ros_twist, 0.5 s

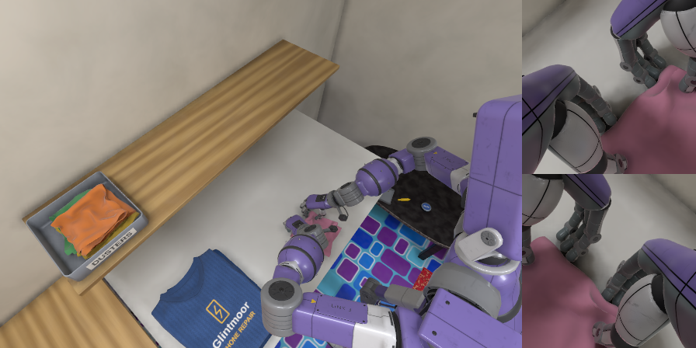R 456 -68 795, -5 7 -100, 95 32 -3, 26, tips 16 28 123, 21 68 125, 4 70 124, -12 68 122. L 458 24 797, -7 -7 -100, -94 33 4, 35, tips 14 -22 124, 21 -72 125, 4 -72 125, -12 -72 122. Base. Camera 304 435 1826, 36 -42 -83, -76 -65 0

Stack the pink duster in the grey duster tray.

right_twist: {linear: {x: 0.000, y: 0.000, z: 0.000}, angular: {x: 0.00, y: 0.00, z: 0.00}}
right_gripper: {position: 0.000}
right_thumb: {thumb_x: 0.004, thumb_y: 0.039, thumb_z: -0.014}
right_index: {index_x: 0.000, index_y: -0.025, index_z: -0.006}
right_middle: {middle_x: 0.000, middle_y: -0.019, middle_z: -0.004}
right_ring: {ring_x: 0.000, ring_y: -0.007, ring_z: 0.000}
left_twist: {linear: {x: 0.000, y: 0.000, z: 0.000}, angular: {x: 0.00, y: 0.00, z: 0.00}}
left_gripper: {position: 0.025}
left_thumb: {thumb_x: -0.001, thumb_y: -0.010, thumb_z: -0.002}
left_index: {index_x: 0.000, index_y: 0.011, index_z: 0.000}
left_middle: {middle_x: 0.000, middle_y: 0.012, middle_z: -0.002}
left_ring: {ring_x: 0.000, ring_y: 0.012, ring_z: 0.000}
cmd_vel: {linear: {x: 0.000, y: 0.000}, angular: {z: 0.000}}
